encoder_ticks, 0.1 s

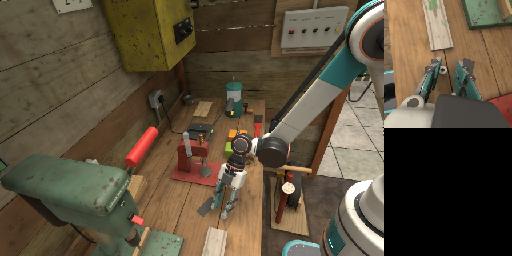R joints 7 30 156 33 81 -77, 550 71 52, 22 51 -83, 92 -39 1, 38. Torso joints 106. Camera 456 465 728, 31 -74 -59, -95 -30 -13
2129,2389,3822,2419,2967,1174,38,106

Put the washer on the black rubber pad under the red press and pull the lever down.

2138,2396,3844,2445,2978,1151,39,106
